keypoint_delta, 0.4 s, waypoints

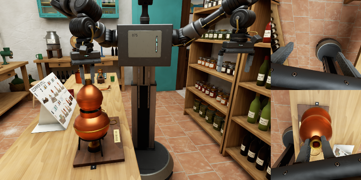R -198 187 664, 0 100 0, -90 0 -44, 27. L 436 156 729, 0 100 0, -100 0 4, 110. Base. Camera 542, 0 33 95, 100 1 0

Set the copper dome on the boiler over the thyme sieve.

R500523500476499488524499511 L500500500 B500500500
